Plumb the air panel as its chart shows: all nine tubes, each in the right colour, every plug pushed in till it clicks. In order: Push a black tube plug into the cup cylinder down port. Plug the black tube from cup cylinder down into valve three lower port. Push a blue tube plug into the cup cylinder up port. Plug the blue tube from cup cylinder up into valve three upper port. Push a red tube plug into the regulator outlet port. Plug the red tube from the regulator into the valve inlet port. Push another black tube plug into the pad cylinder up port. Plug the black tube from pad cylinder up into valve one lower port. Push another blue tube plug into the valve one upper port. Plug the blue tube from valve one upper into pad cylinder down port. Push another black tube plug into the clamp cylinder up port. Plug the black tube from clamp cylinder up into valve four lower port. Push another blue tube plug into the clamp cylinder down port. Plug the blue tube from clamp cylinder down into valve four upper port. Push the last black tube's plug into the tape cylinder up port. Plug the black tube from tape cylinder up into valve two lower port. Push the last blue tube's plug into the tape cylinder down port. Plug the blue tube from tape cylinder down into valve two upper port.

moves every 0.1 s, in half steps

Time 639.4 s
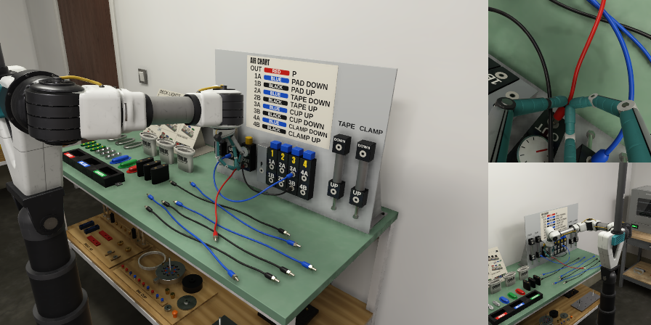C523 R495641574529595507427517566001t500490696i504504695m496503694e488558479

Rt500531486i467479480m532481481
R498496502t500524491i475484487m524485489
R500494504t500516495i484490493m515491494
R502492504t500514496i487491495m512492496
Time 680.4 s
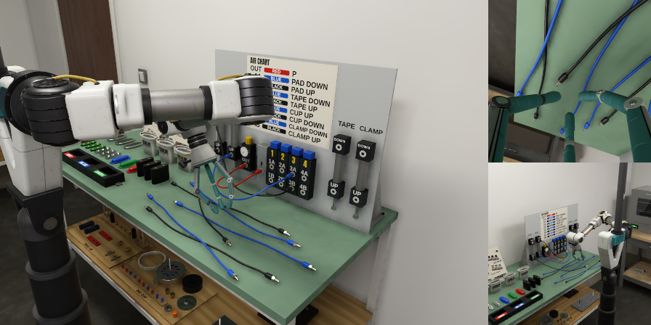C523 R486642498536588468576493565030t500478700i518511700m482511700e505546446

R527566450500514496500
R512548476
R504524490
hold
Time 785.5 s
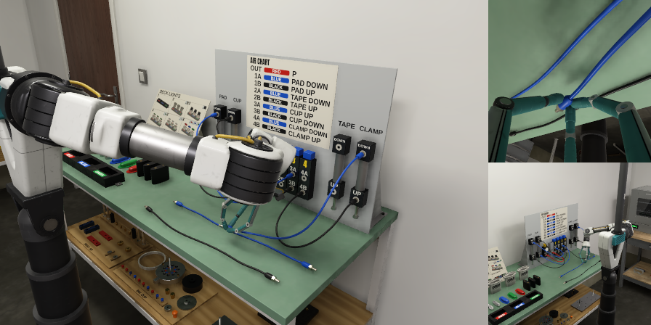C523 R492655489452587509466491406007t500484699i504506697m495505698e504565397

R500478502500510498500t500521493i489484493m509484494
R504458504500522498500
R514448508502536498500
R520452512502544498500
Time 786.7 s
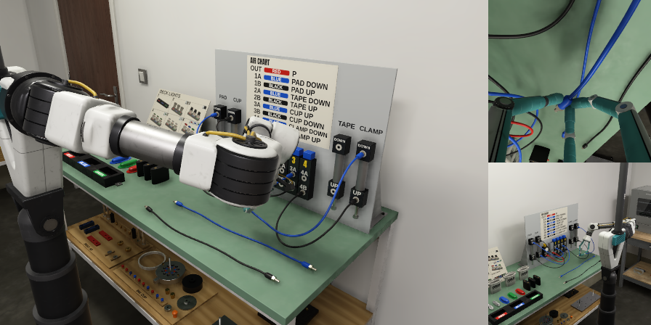C523 R505641498470588536417494445008t500484699i504506698m494504698e501560385

R534480526502550498500t500521493i492483494e498488492
R534480528502550496500e498488492
R536478527502550496500e500490498
R534478526502552496500e498500496
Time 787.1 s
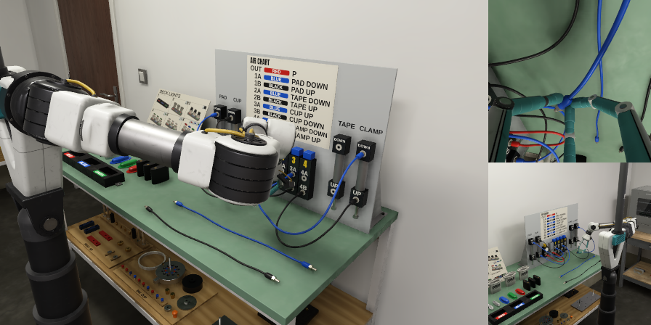C523 R513638503483588544405496470008t500483699i504505698m494504698e501558384

R534478526500552498500i493482493m506485495
R534478528502552496500
R534478530502550496500
R534480530502550496500
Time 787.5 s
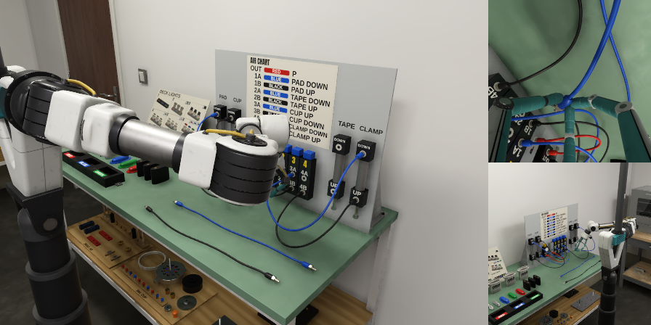C523 R521635508499588547400498503008t500483699i504505698m494504698e501559385

R534480530500550498500
R534482530500550498500
R534482532502550496500
R534484534502550496500
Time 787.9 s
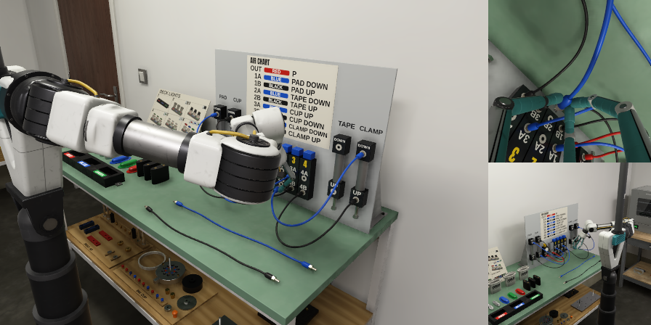C523 R527632512512588546404498528008t500483699i504505698m494503698e503561390

R537488535502552496500
R539490539502550496500
R545496549500542496500e515512568
R553502555500530498500e513514572
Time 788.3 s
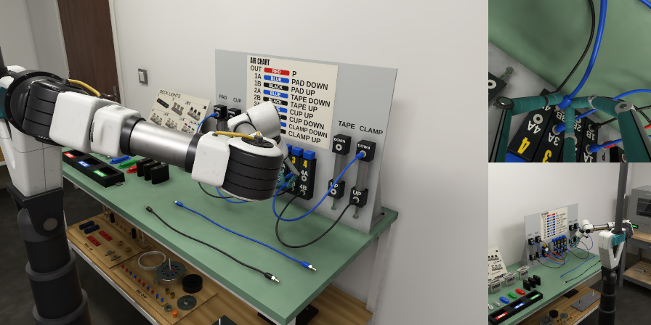C523 R535631518526587541416499554007t500483699i504505698m494503698e505564399

R549506553500518498500e511510566
R541508545
R522506528
hold
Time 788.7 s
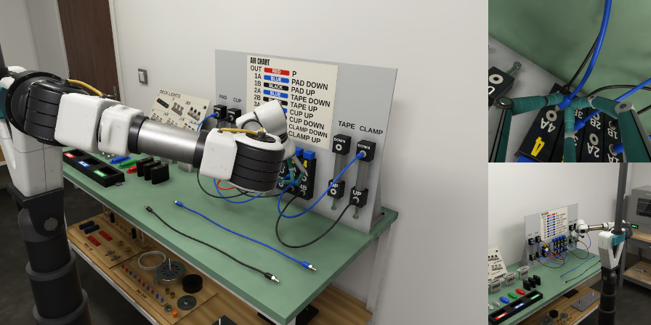C523 R544632526531587538422500563008t500483699i504505698m494503698e506565409

hold
R498496500
Rt501521492m505486496
hold
R500496502500496500500
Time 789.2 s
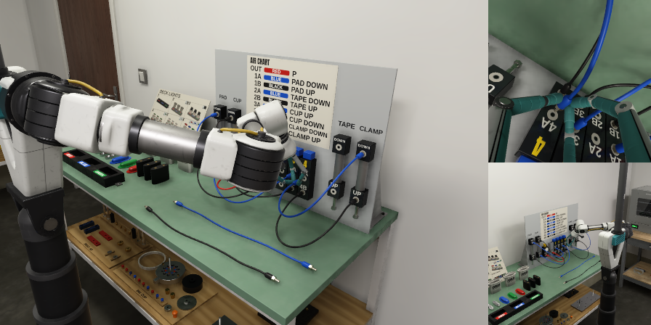C523 R545632528531587538422500563007t500483699i504505698m494503698e506566410

R502498506502492498500t501523492
R506498508502492498500
R506498510
R506498510
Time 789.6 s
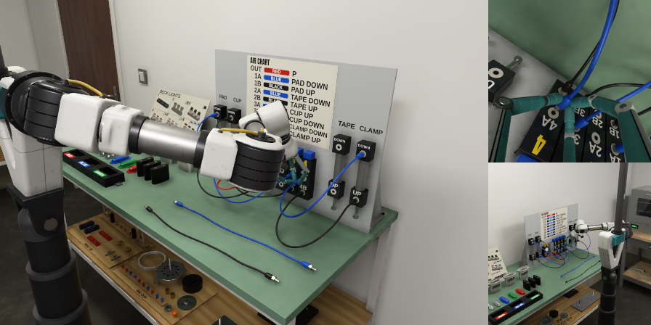C523 R546633529530587540420500560007t500483699i504505698m494503698e506566410

R506496512500498500500
R508496512
R508496514
R508496514
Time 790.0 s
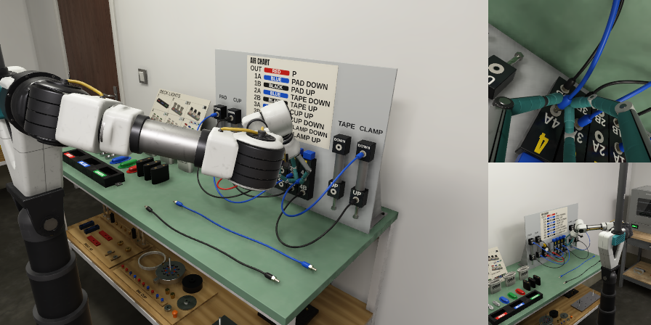C523 R547633531530587540419500559007t500483699i504505698m494503698e506566412

R508496514
R508496512i491482493m506485495
Rt501525491i487480491m509483494
Rt501528489i485479489m511482492
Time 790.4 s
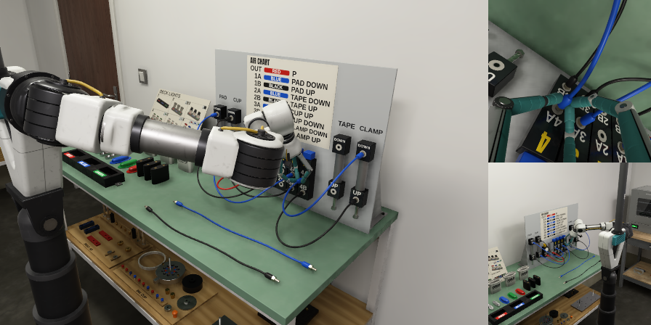C523 R549633532529587540419500559007t500483699i505505698m494503698e507566414

R502496506t501529488i483478488m512481491
Rt501529488i484478488
Rm511480492
hold
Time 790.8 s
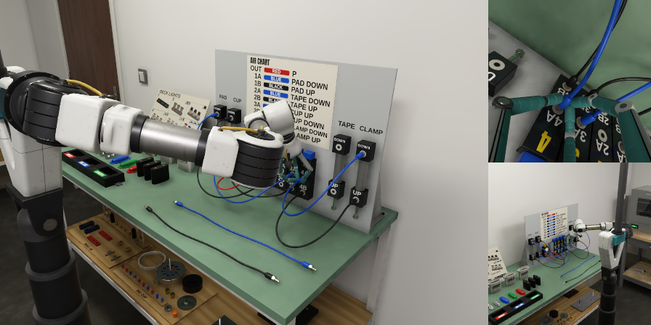C523 R549633532530587540419500559007t500483698i504505697m495503698e507566414

Rt501522492i486486492m508485494
R498498502t500507498i496494498m503495499
R496498500t500499500i501500500m499500500
R494498498t500499500i501500500m499501500
Rt500499500i501500500m498501500
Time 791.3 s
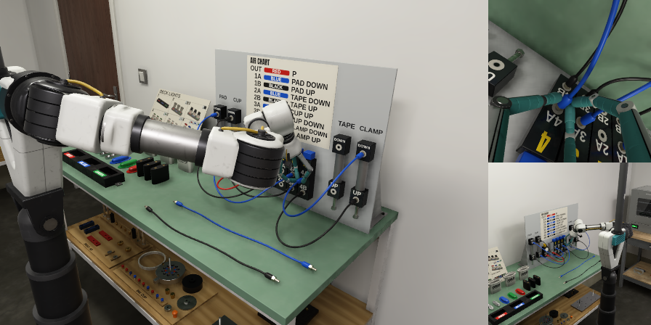C523 R549633532530587540419500559011t500481699i506506698m494504698e507566414

R494496498t500499500i502500500m497501500
R494496498498500502500t500495500i507503500m493503500
R492496496492504506500t500494500i513505501m490505501
R490496494484508512500i510504501m492505501
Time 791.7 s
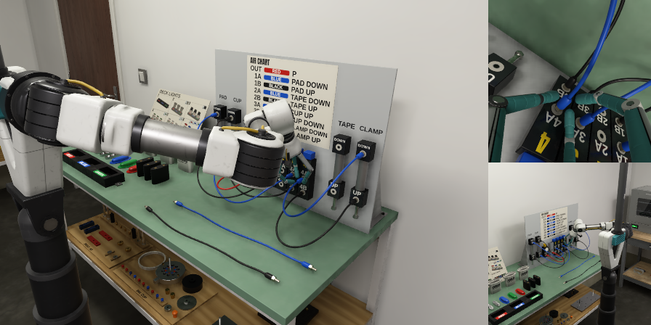C523 R548633531528588538420500560027t500475699i515510699m485508698e507566414

R488496494478510516500t500500501m495503501
R488496492476512520500t500503501
R488496492476512520500t500504500
R488496492476512520500i499499501m502499501
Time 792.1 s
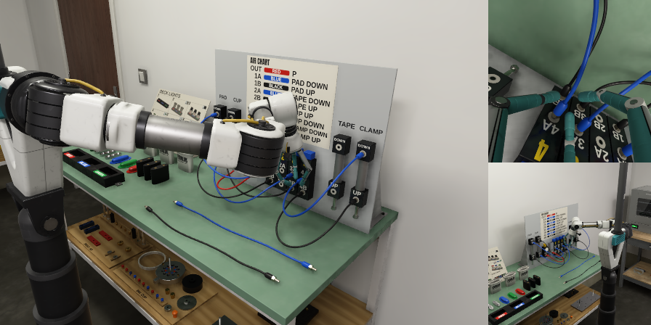C523 R546633529520595524424499565030t500478699i518511699m482510699e507564422

R490496492482508514500t500506500i497498501m504498501
R492496494t500505500m504498500
R496498494t500505500i495497500m505497500
R500496496t500505500i495497500m505497500
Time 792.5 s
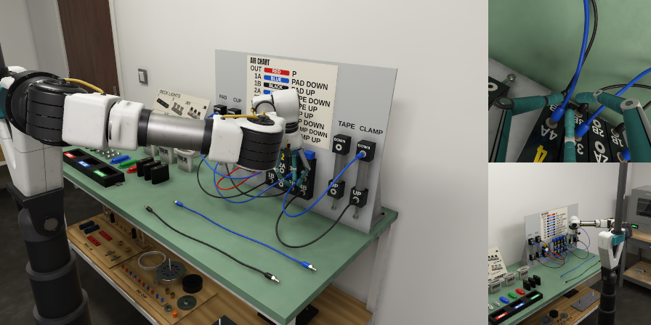C523 R545633528516597518426500567018t500484699i513508700m488507700e507562426

Rt500505500i495497500m505497500
R502496500t500505500i495497500m505497500
Rt500505500i495497500m505497500
Rt500505500i495497500m505496500
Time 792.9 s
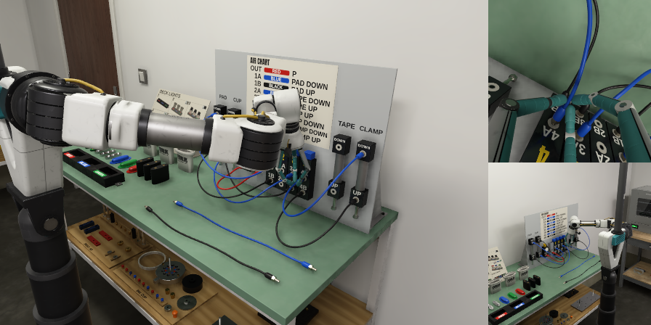C523 R546633528516597518426500567007t500489700i508505700m493505701e507562426

R498496502t500506499i494496499m506496499
Rt500507499i493496499m507495499
R500494504t500503499i493496499
R500492506i497498498m508494498
R504492510t500518493i479487489m521486489
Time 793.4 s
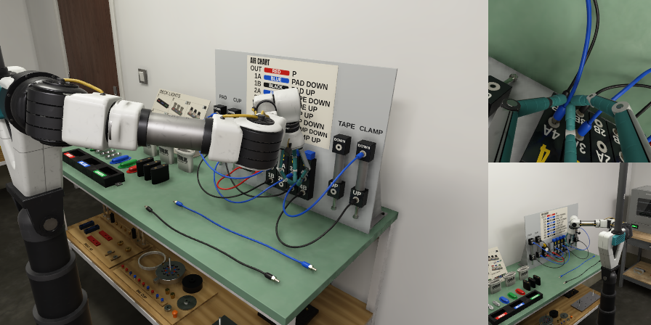C523 R546633528516597518426500567004t500488701i506504701m496504702e507562427

R506492512t500533485i462477477m538477476
R508494514t500544477i450470464m550470462
R510494516m547470464
R512494518i453470466
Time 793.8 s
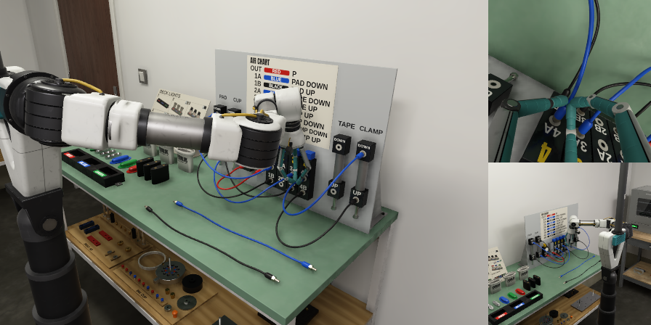C523 R547633529516597517426500567000t500491699i504504699m498504700e507562429

R512494518
R512494516
R512494516
R514494520
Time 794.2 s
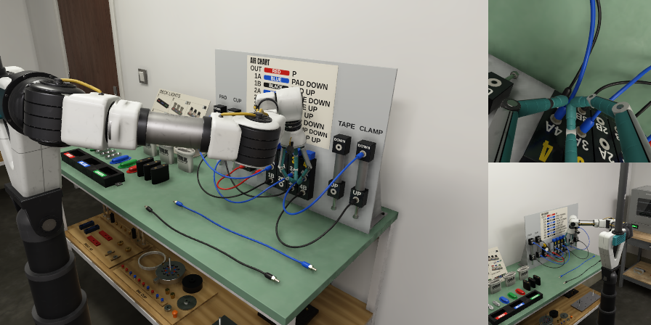C523 R547633529515597517426500567000t500491699i504504699m498504700e507562430

R516494524
R512494518
R504494508
R500494504
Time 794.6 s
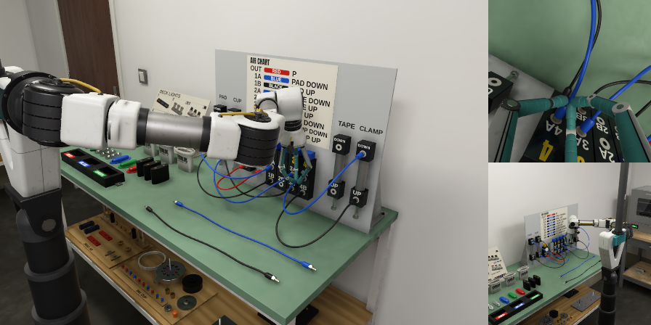C523 R547633530515597517426500567000t500491699i504504699m498504700e507562431

R498496502e502494482
R498496502
hold
hold
